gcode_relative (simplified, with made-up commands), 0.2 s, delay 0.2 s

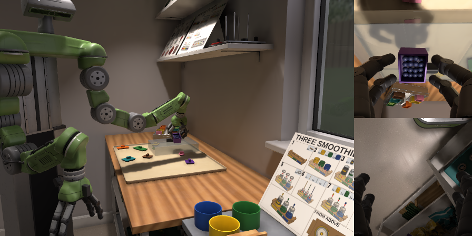R 399 -228 38, 0 0 -100, 0 100 0, 126, tips 18 -74 147, 18 74 147, -18 74 147, -18 -74 147. L 249 699 107, -31 33 -89, -73 -69 0, 54, tips 19 35 147, 18 -35 147, -18 -35 147, -18 35 147. Base. Camera 1015 -755 480, -46 87 -16, 89 46 -1

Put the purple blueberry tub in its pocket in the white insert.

T2 G91 G1 X0.1 Y0.1 Z-0.5 A0.0 B0.0 C0.0 S50.4
T2 M100 (thumb) 0.0 -3.4 0.0
T2 M100 (index) 0.0 3.3 0.0
T2 M100 (middle) 0.0 3.3 0.0
T2 M100 (ring) 0.0 -3.5 0.0
